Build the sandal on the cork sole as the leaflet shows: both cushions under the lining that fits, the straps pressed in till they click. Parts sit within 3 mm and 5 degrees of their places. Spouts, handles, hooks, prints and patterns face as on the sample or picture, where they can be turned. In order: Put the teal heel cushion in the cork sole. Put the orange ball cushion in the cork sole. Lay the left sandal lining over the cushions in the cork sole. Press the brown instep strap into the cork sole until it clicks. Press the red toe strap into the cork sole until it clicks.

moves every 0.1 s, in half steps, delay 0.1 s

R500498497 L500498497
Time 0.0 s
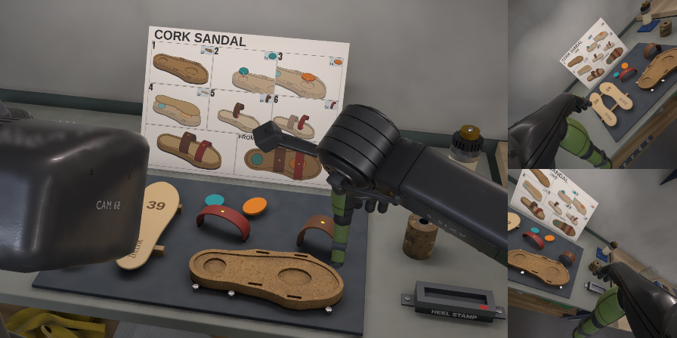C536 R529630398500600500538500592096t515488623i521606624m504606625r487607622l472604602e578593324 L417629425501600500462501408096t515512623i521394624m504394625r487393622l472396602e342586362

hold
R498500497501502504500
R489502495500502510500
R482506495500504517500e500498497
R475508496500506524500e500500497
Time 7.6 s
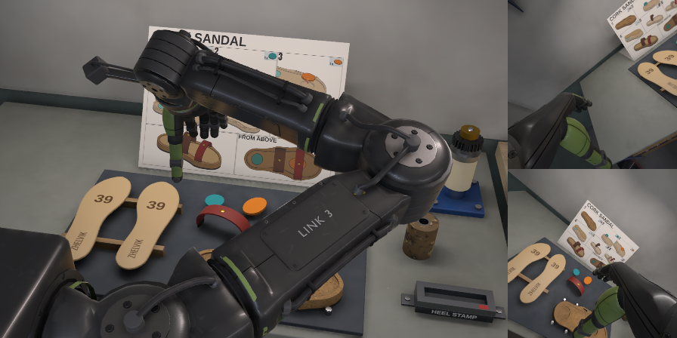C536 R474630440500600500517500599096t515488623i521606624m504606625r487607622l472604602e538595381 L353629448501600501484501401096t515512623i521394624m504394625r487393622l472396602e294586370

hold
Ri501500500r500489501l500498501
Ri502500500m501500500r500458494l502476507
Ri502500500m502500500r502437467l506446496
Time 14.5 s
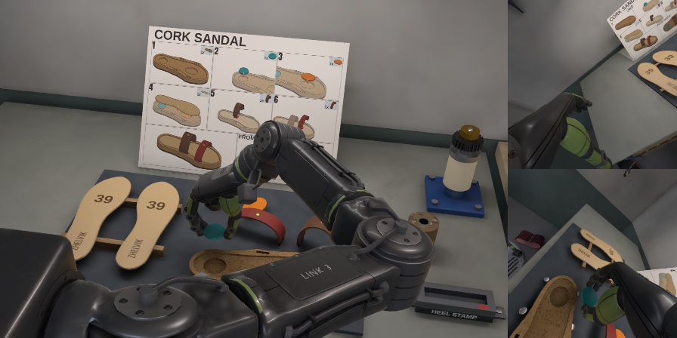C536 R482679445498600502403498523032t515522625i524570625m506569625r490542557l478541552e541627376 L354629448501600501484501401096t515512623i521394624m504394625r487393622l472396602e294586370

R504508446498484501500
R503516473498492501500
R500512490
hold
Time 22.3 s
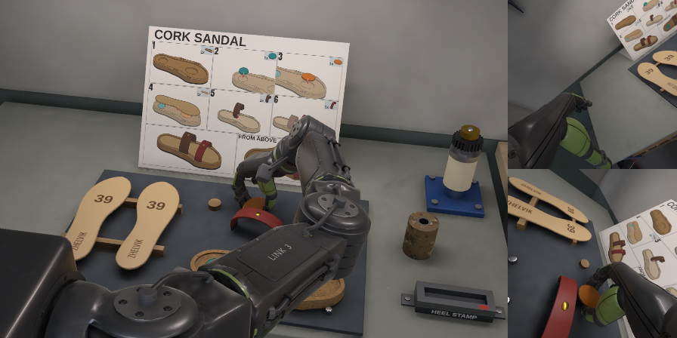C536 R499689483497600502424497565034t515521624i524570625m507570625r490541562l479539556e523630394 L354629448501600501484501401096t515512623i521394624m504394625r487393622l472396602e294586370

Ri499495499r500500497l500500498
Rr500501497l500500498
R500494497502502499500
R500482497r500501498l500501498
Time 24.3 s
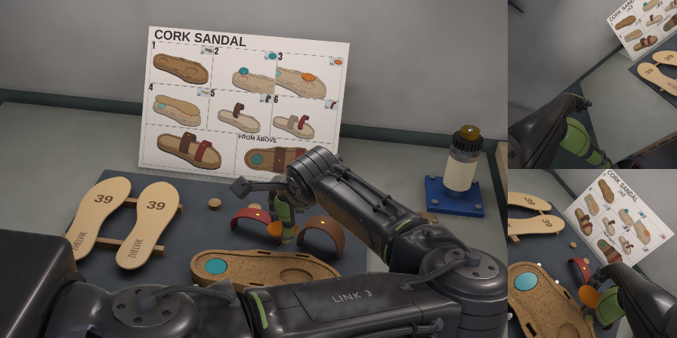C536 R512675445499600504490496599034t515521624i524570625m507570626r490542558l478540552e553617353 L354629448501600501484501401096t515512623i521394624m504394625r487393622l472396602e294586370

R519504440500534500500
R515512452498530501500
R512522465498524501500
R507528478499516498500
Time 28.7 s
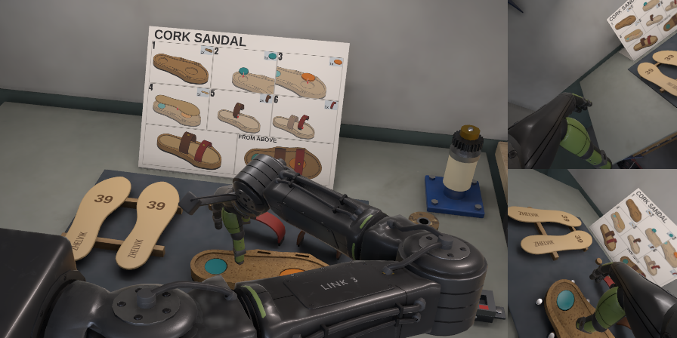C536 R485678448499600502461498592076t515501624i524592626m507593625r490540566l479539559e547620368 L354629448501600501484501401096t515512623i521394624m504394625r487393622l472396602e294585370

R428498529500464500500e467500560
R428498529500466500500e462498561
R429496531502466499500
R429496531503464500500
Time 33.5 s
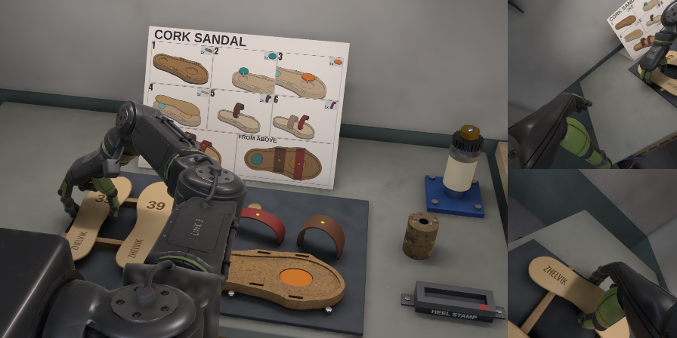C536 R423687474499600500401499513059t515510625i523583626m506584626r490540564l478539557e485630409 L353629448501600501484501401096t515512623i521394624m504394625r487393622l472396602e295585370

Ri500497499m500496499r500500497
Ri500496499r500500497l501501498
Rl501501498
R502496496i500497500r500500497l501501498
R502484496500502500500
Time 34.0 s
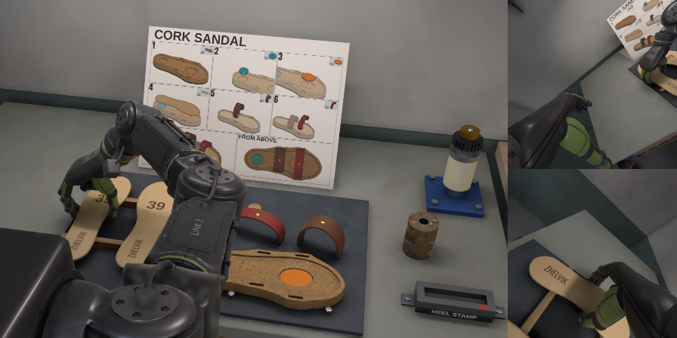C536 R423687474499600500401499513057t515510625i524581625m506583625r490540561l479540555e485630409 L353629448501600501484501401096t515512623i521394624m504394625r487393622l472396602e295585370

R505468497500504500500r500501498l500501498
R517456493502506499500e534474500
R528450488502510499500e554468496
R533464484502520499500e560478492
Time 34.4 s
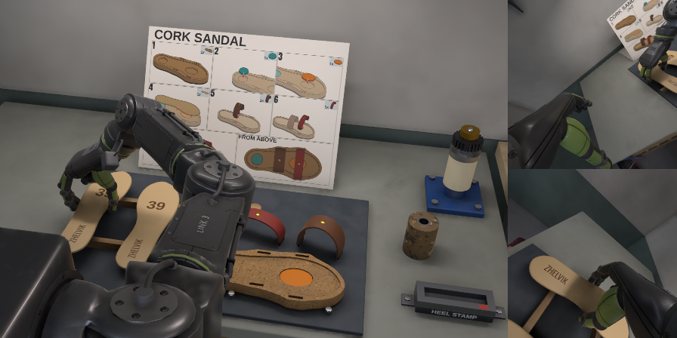C536 R426679473500600501402500518056t515510625i524581625m506583625r490541558l479541553e493625409 L353629448501600501484501401096t515512623i521394624m504394625r487393622l472396602e294585370

R536484482502530499500
R549494475502534499500t500506499i500497500m500496500r499501500
R561496469500534497500
R567498467500534497500
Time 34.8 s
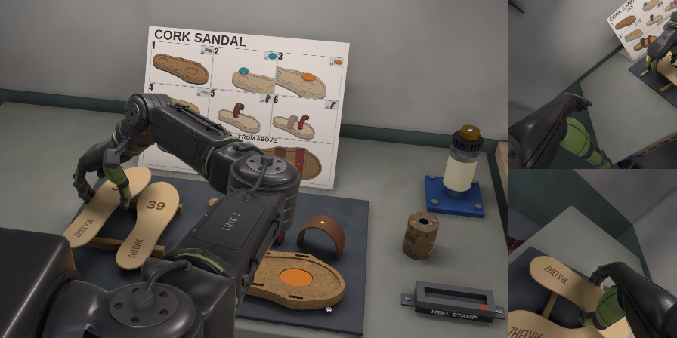C536 R436677468502600502409501541056t515511624i524581625m506582625r490542558l479541553e510623404 L353629448501600501484501401096t515512623i521394624m504394625r487393622l472396602e294585370

R569498466502534499500
R571496465502536499500e570480458
R571496465500536497500e562478459
R569498466500536497500e553482460
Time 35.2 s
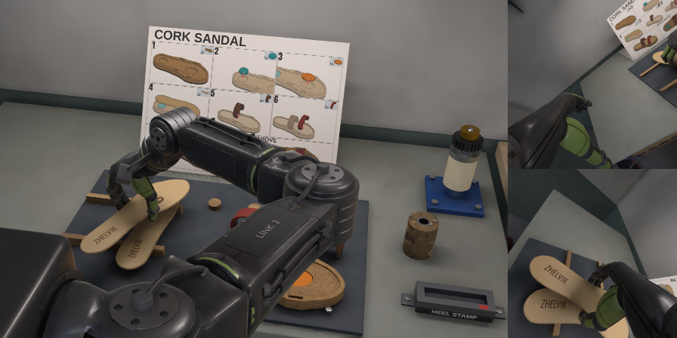C536 R450677462503600502421501561055t515511624i524580625m506582625r490542558l479541553e525619395 L353629448501600501484501401096t515512623i521394624m504394625r487393622l472396602e294585370

R569500466500536497500
R569498466500536497500
R571498465500536497500
R571498465500536497500
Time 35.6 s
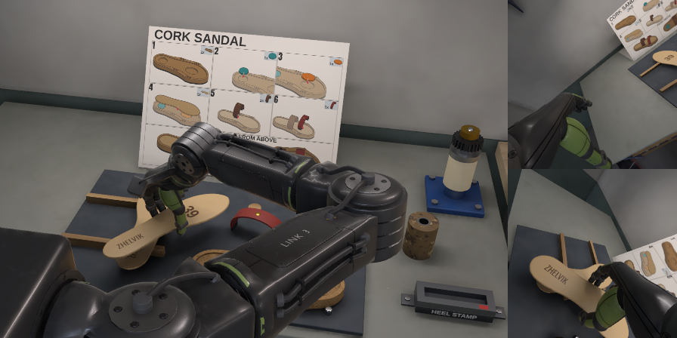C536 R467677454506600502443502582055t515511624i524580625m506582625r490542558l479541553e536617384 L353629448501600501484501401096t515512623i521394624m504394625r487393622l472396602e294586370

R571498465500536497500
R569498466502536496500t499507500i500496500m501495499
R569498466502536496500
R569498466500536497500
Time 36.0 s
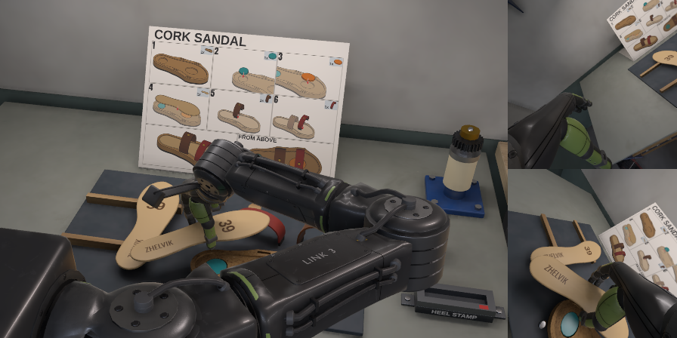C536 R481677448508600501465502594054t514511624i524580625m507581625r490542558l479541553e544617373 L354629448501600501484501401096t515512623i521394624m504394625r487393622l472396602e294586370

R571498465500536497500e523490457
R569498466500536497500
R567498467500534497500t501508500i499498500
R561498469501534494500
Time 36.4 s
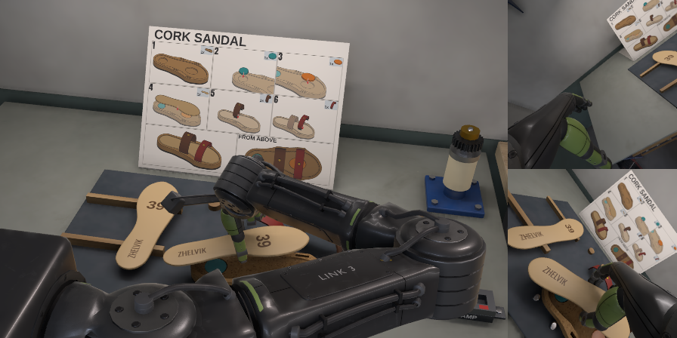C536 R498677440510599499495502600053t514512624i524579625m507581625r490542558l479541553e549616363 L354629448501600501484501401096t515512623i521394624m504394625r487393622l472396602e294586370

R552500473501532494500
R535508483500520497500
R520514491500510500500
R508510494
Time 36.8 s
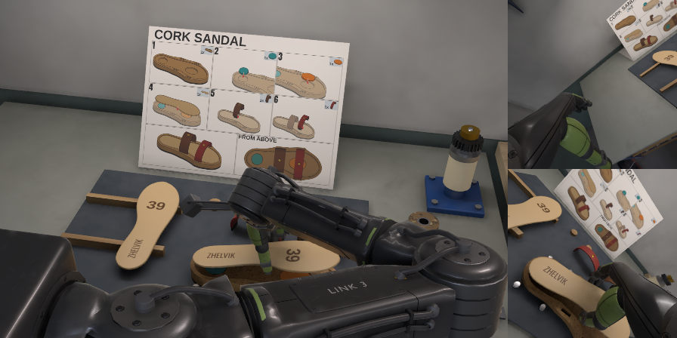C536 R506679437512599498512501599053t514512625i523580626m507581625r490542558l479541553e551617358 L354629448501600501484501401096t515512623i521394624m504394625r487393622l472396602e295585370

R502504496499502498500
hold
Rt502506500i500497500m499496500
hold
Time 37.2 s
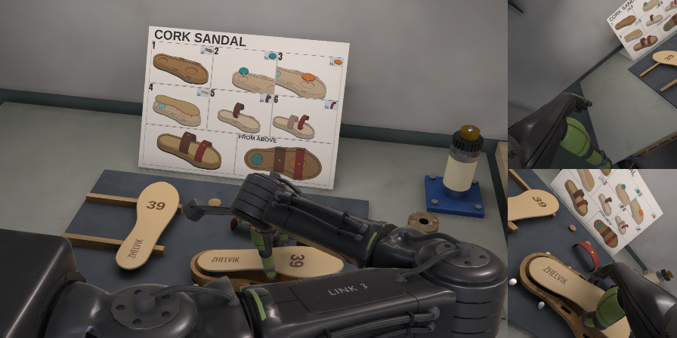C536 R507680436513599497513501599053t514512625i523580626m507581625r490542558l479541553e551617359 L354629448501600501484501401096t515512623i521394624m504394625r487393622l472396602e295585370

hold
hold
Rt499507499
R499496498
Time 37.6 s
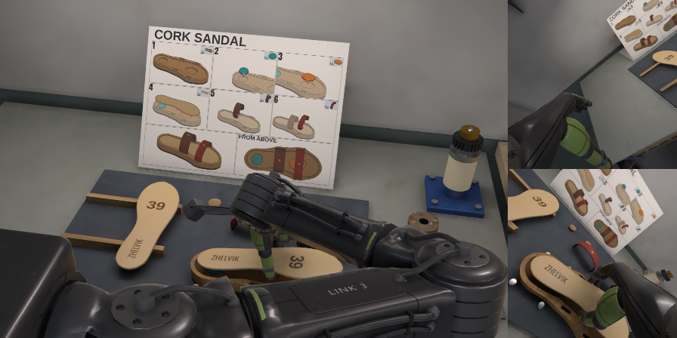C536 R507680436513599497513501599053t516512625i524579626m506581625r490542558l479541553e551617359 L354629448501600501484501401096t515512623i521394624m504394625r487393622l472396602e295585370

R497498500
hold
R500498500
hold
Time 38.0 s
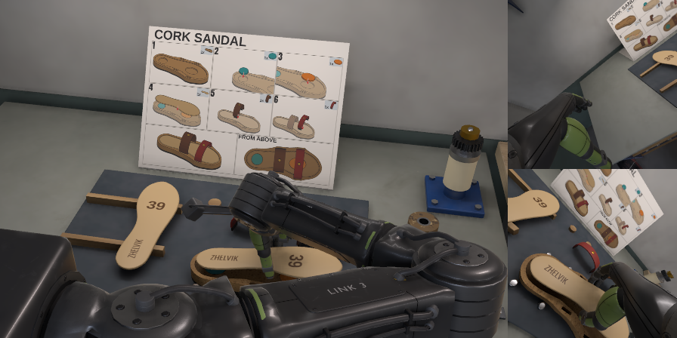C536 R506680437513599497513501599053t515512624i524579626m506581626r490542558l479541553e551617359 L354629448501600501484501401096t515512623i521394624m504394625r487393622l472396602e294585370

hold
R503504498501500502500
R503508498
R503512498503500500500
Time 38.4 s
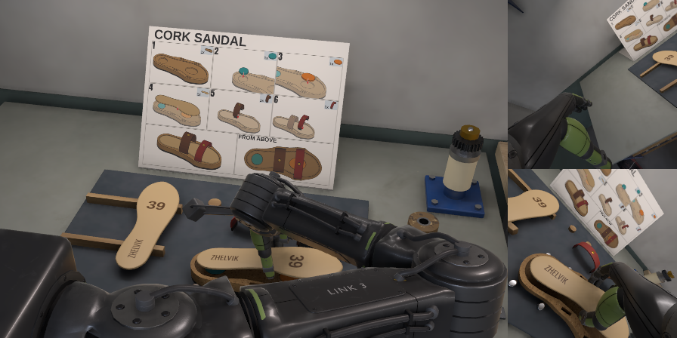C536 R507681437512599497513501599053t515512624i524579626m506581626r490542558l479541553e551617359 L354629448501600501484501401096t515512623i521394624m504394625r487393622l472396602e295585370

R500512500503498500500
R497510500
R494506499
R493502500
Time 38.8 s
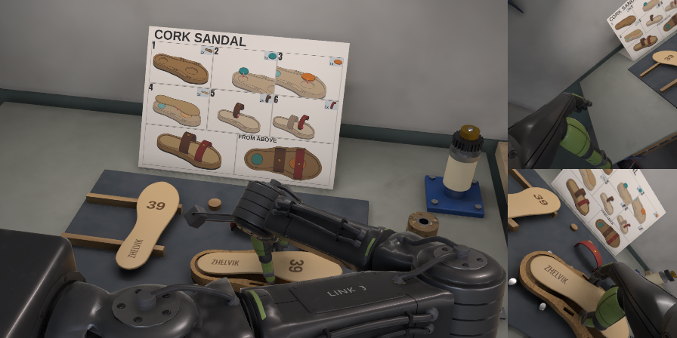C536 R506683437512599498512500599053t515512624i524579626m506581626r490542558l479541553e551619359 L354629448501600501484501401096t515512623i521394624m504394625r487393622l472396602e294585370

R493498500
hold
hold
R498498497
hold
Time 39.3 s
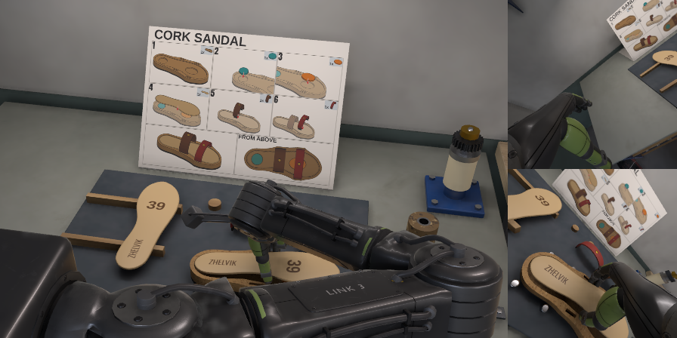C536 R505683437512599498512500599052t514513624i524579626m506581626r490542558l479541553e550619360 L354629448501600501484501401096t515512623i521394624m504394625r487393622l472396602e295585370

R499498498t500504500i500498500m500497499
Rt500501500i500499500m500499500
Rt500499500i500501500m500501500
Rt500497500i500504500m500503500
Rt500495500i500506500m500505500
Rt501492500i500509500m500508500r500500502l500498502
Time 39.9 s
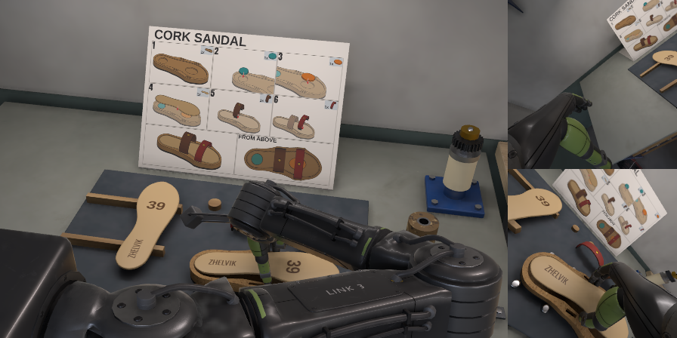C536 R505683437512599498512500599059t514509624i524583626m506584626r490542558l479541553e550619360 L354629448501600501484501401096t515512623i521394624m504394625r487393622l472396602e294585370

Rt501495500m500506500l500499504
Rr501497504
Ri500501500r500498504l500500503
hold
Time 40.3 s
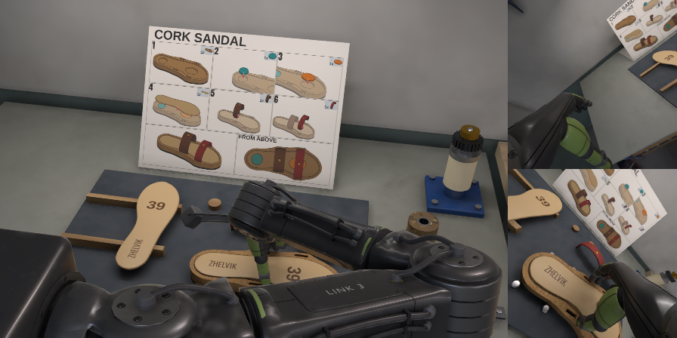C536 R505683437512599498512500599070t515504624i524590626m506590626r490539562l478540557e550619360 L354629448501600501484501401096t515512623i521394624m504394625r487393622l472396602e294585370

Rr500500502l500500502
Rr500500502
hold
R500496497t500494500i500506500m500506500l501499501
R500484497t500486500i500511500m500514500r500501501
R502472499500496500500i500510500
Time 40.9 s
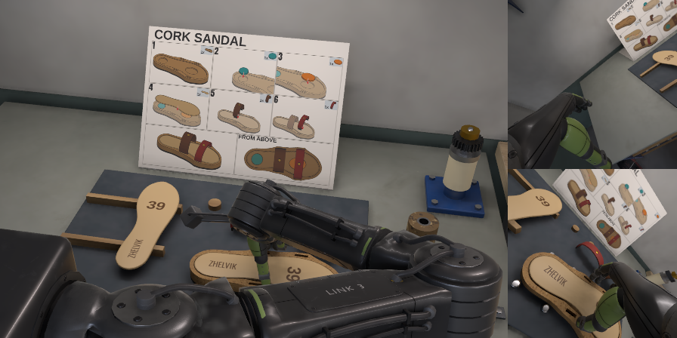C536 R505681437512599498511500599090t515494625i524599626m506599626r490540566l479539559e550618360 L354629448501600501484501401096t515512623i521394624m504394625r487393622l472396602e295585370

R508468504501488502500i500507499
R516472508500480503500
R520482511498474504500
R521490512498468504500
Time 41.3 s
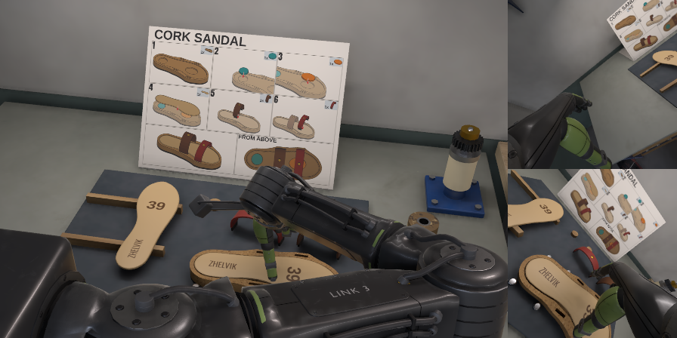C536 R508677439510599499498501600096t515490624i524600626m506603626r490540566l479539559e552616356 L354629448501600501484501401096t515512623i521394624m504394625r487393622l472396602e295585370

R522494514498464504500
R523494515500464503500e503486493
R526494516500464503500
R526494516498464504500
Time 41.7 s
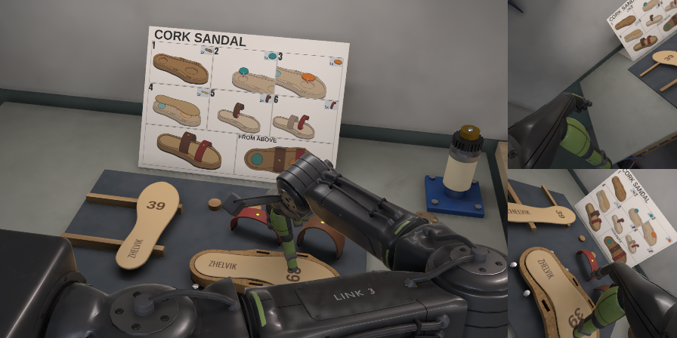C536 R513676444508600501468502595096t515490624i524600626m506603626r490540566l479539559e553613354 L354629448501600501484501401096t515512623i521394624m504394625r487393622l472396602e295586370

R525494514498464504500
R523494515500464503500
R523496515500464503500
R523494515498464504500
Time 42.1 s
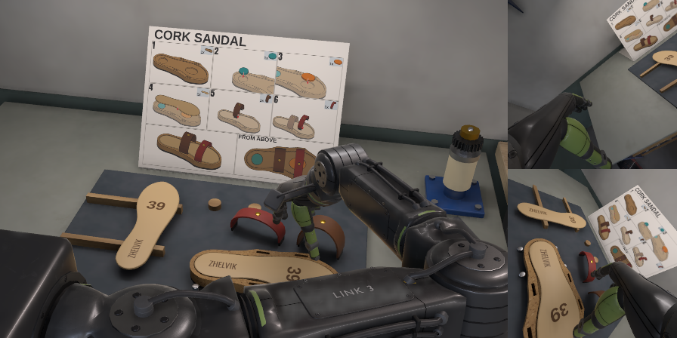C536 R518675447505600501447502585096t515490624i524600626m506603626r490540566l479539559e552614356 L354629448501600501484501401096t515512623i521394624m504394625r487393622l472396602e295586370

R524494517498464504500
R524494517500464503500
R523494515500464503500
R523492515500464503500
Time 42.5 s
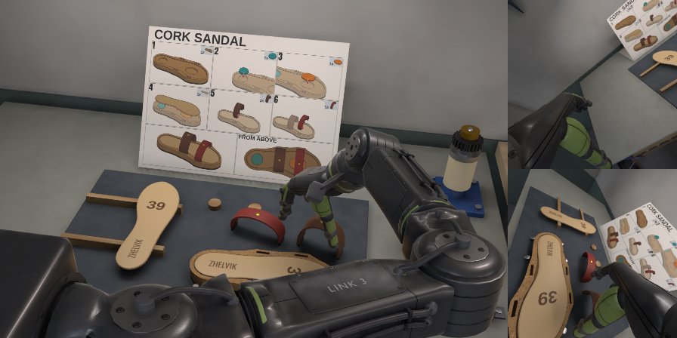C536 R523674452502600501426501567096t515490624i524600626m506603626r490540566l479539559e550616363 L354629448501600501484501401096t515512623i521394624m504394625r487393622l472396602e295586370

R523494515500464503500
R523494515500464503500
R519494513500470503500
R513496508500478503500
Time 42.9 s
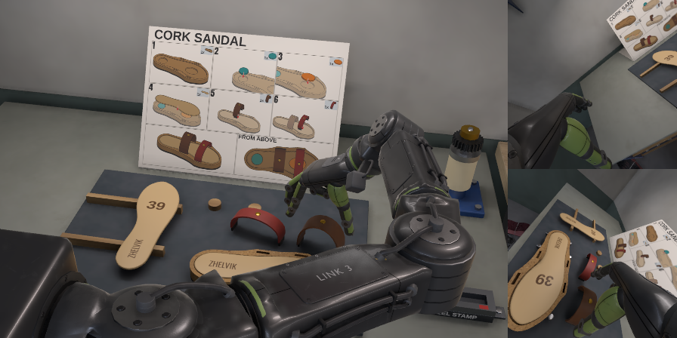C536 R528673455499600501411499546096t515490624i524600626m506603626r490540566l479539559e544618373 L354629448501600501484501401096t515512623i521394624m504394625r487393622l472396602e294586370

R507496503
R502498499500496500500
hold
R500498497
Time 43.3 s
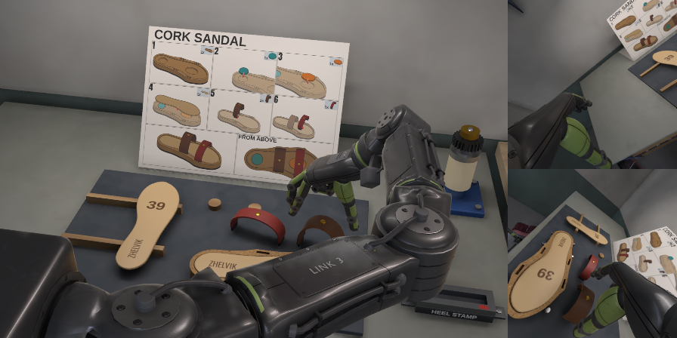C536 R529673456498600501409498541096t515490624i524600626m506603626r490540566l479539559e543618375 L354629448501600501484501401096t515512623i521394624m504394625r487393622l472396602e294586370

hold
hold
R502506499499502498500e498494501
R502514499500504497500
R500522500
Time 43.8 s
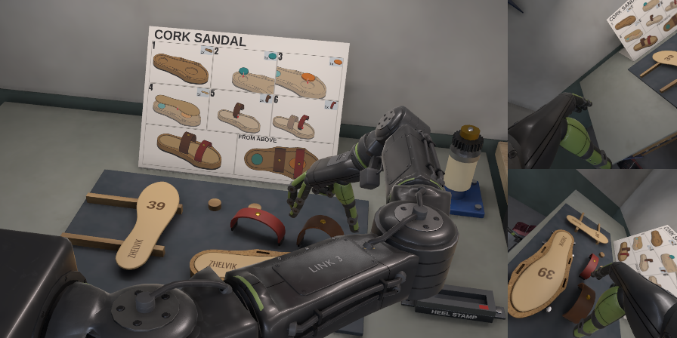C536 R529676456500600501410499543096t515490624i524600626m506603626r490540566l479539559e543618375 L354629448501600501484501401096t515512623i521394624m504394625r487393622l472396602e294586370

R500530497502504499500
R500530497
R500526497
R500520500
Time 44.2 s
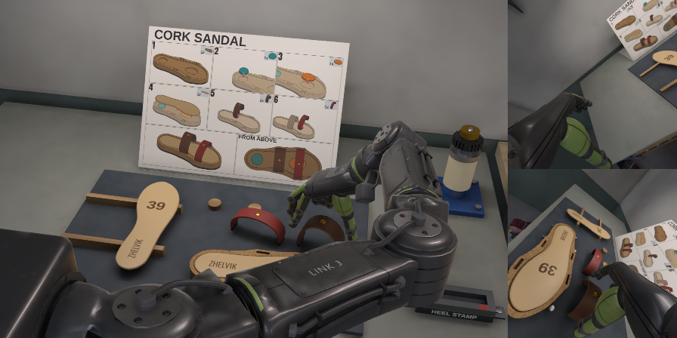C536 R529681456500600501410499544096t515490624i524600626m506603626r490540566l479539559e543621375 L354629448501600501484501401096t515512623i521394624m504394625r487393622l472396602e294586370

R500516500
R499508498
hold
hold
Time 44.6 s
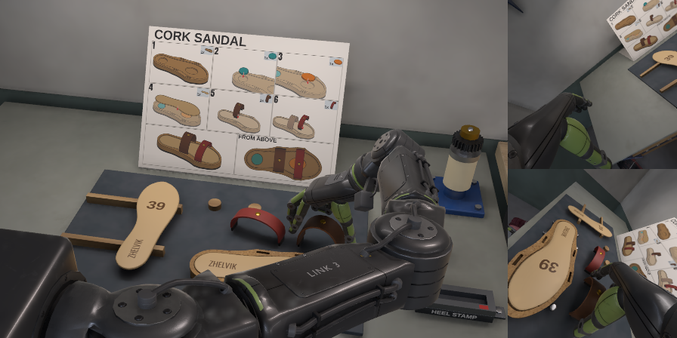C536 R529684456500600501410499544096t515490624i524600626m506603626r490540566l479539559e542622375 L354629448501600501484501401096t515512623i521394624m504394625r487393622l472396602e294586370

hold
Rt500514501i500493499m500489500
hold
Rt500512500i500493499m500489500
Rt500509499i500491499m500488499
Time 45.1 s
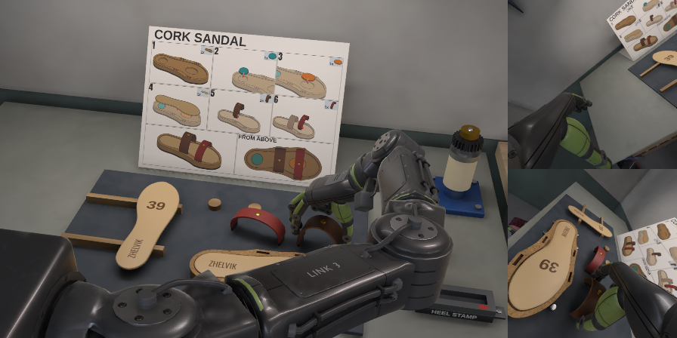C536 R529684456500600501410499544075t515503625i523593625m506593626r490540566l479539559e542622375 L354629448501600501484501401096t515512623i521394624m504394625r487393622l472396602e294586370

Rt500499500i500499500m500500499
Rt500507501i500498501m500498500r500500499l500500499
Rt500518501i500496501m500496500r500500497l500500497
Rt501522500i499491501m500491500
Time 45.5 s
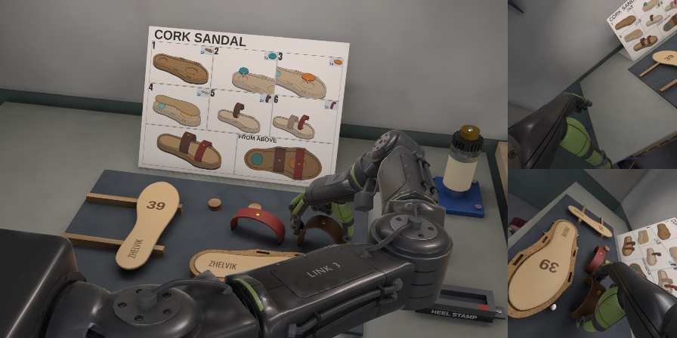C536 R529684456500600501410499544072t515505625i524592626m506592625r490540564l479539557e542622375 L354629448501600501484501401096t515512623i521394624m504394625r487393622l472396602e294586370

Ri499490500r500500497l501501497
Rt501519499m500490499r500500497l501501498
Rl501501498
Rr500500497l500500498
Rl500500498
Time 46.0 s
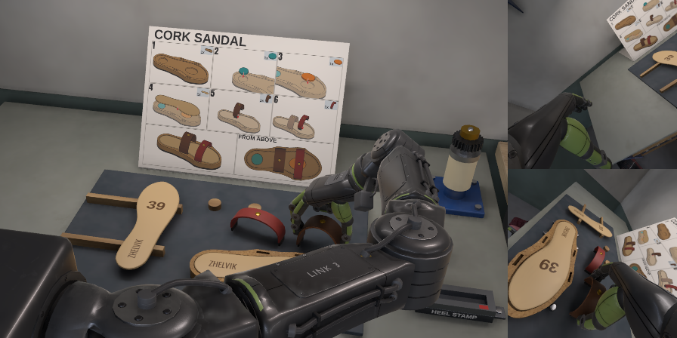C536 R529684456500600501410499544071t515505625i523591626m506591625r490540560l479540554e542622375 L354629448501600501484501401096t515512623i521394624m504394625r487393622l472396602e294586370

R500492497r500501497l500500498
R500478497500502500500
R495460496500506500500r500501498l500501498
R486444490500510500500
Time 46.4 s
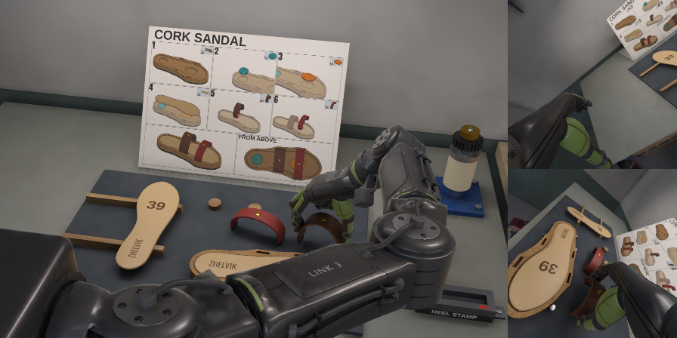C536 R529678456500600501412500547071t515505625i523591626m506591625r490541557l479541552e543620374 L354629448501600501484501401096t515512623i521394624m504394625r487393622l472396602e294586370

R482446485500516500500
R481464484500522500500r499501499e521478463
R480482485500528500500e519482465
R482490488500534503500e517486468
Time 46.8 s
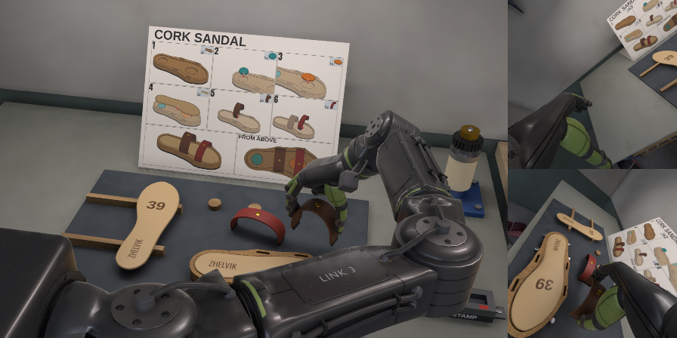C536 R525672453500600501420500560071t515505625i523591626m506591625r490542556l478541551e548615366 L354629448501600501484501401096t515512623i521394624m504394625r487393622l472396602e294585370

R484494487500536503500
R480494485501536502500
R476498483500536500500
R475500481498536501500
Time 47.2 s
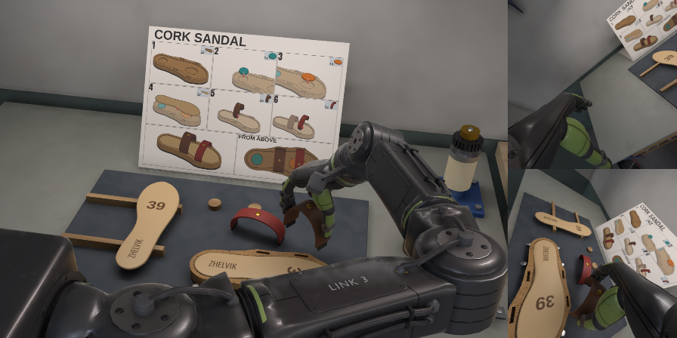C536 R521671450500600500439500579071t515505625i523591626m506591625r490542556l478541551e551613359 L354629448501600501484501401096t515512623i521394624m504394625r487393622l472396602e294586370

R472500481500536503500
R471500479500536503500
R469500480500536500500
R472500481500536500500
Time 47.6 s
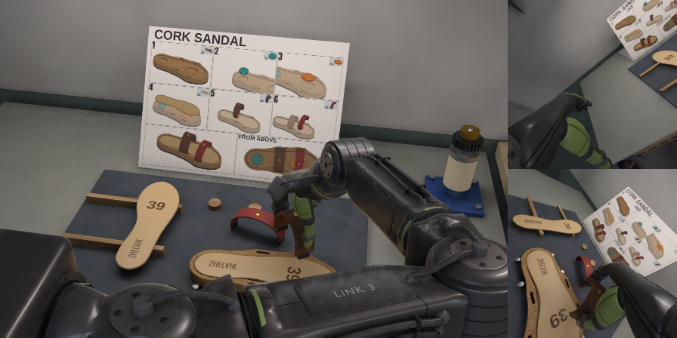C536 R514672446499600500462499593071t515505625i523591626m506591625r490542556l478541551e553612354 L354629448501600501484501401096t515512623i521394624m504394625r487393622l472396602e294585370

R472502481498536501500
R472502481498536501500
R471500479498536501500
R471500479501536502500e499496506
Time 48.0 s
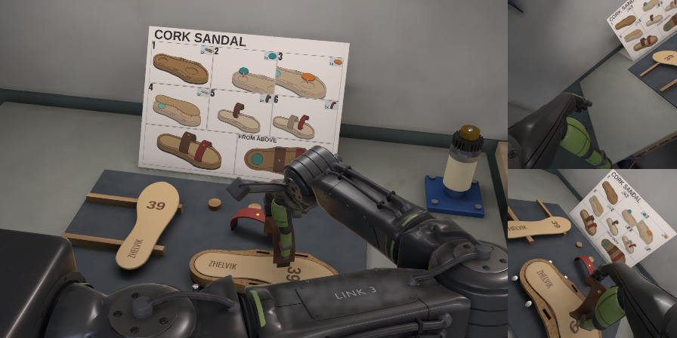C536 R508672442498600499488500599071t515505625i523591626m506591625r490542556l478541551e553612353 L354629448501600501484501401096t515512623i521394624m504394625r487393622l472396602e295585370

R473500482501536502500
R477500485498536501500
R482504488498530501500
R486512490500518500500
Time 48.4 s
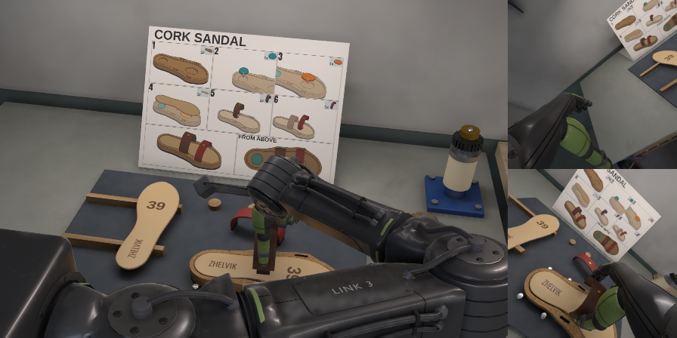C536 R502674438497600500515500599071t515505625i523591626m506591625r490542556l478541551e552612357 L354629448501600501484501401096t515512623i521394624m504394625r487393622l472396602e295585370

R490514493500508500500
hold
R500500497
hold
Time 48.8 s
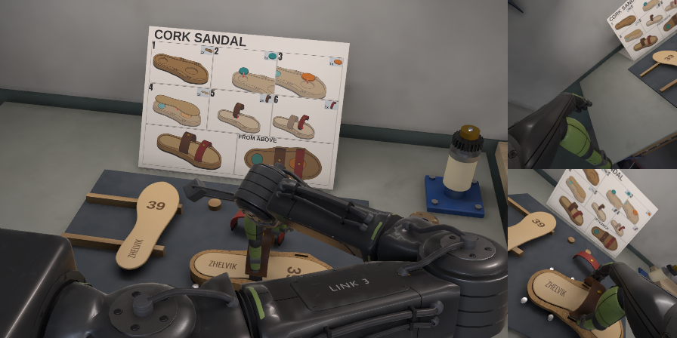C536 R502675438497600500517501599071t515505625i523591626m506591625r490542556l478541551e552613358 L354629448501600501484501401096t515512623i521394624m504394625r487393622l472396602e295585370

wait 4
R499502496500500497500
R498508494501500494500
R497510495
R499510498
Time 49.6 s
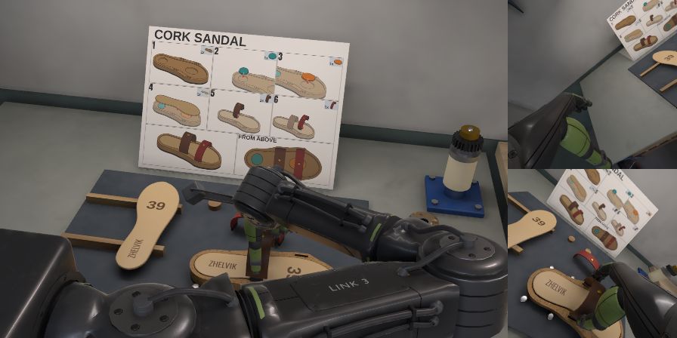C536 R501677437499600500517500599071t515505625i523591626m506591625r490542556l478541551e551614358 L354629448501600501484501401096t515512623i521394624m504394625r487393622l472396602e295585370

R500510497
R500510497
hold
hold
